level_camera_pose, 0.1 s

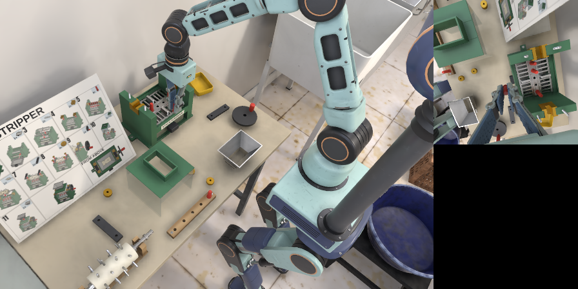R -24 809 745, 1 100 -1, -76 1 65, 11. Base. Camera 1749, 11 80 60, 99 -13 0
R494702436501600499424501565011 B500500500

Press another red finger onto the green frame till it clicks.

R489703448500600500424500565000
